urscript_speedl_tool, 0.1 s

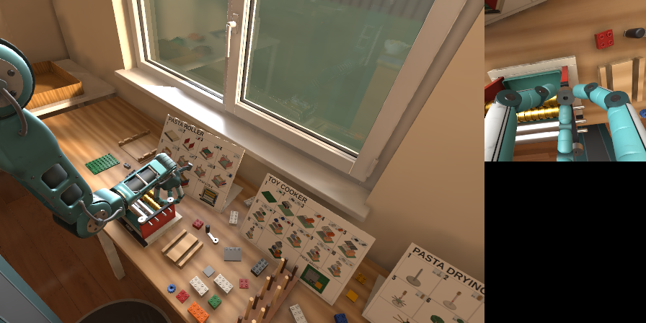R -199 784 675, 1 100 0, 18 0 -98, 25, tips 0 -22 152, 18 10 153, -17 10 152. Base. Camera 918, 6 64 76, 99 -10 0

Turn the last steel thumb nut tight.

speedl(in_tool([-0.005, 0.004, -0.004, 0.00, -0.02, -2.10]), a=5)
rq_move(198)
set_thumb([0.000, 0.011, -0.005])
set_index([0.012, 0.011, -0.005])
set_middle([-0.002, 0.011, -0.006])
set_base([0.000, 0.000, 0.00])
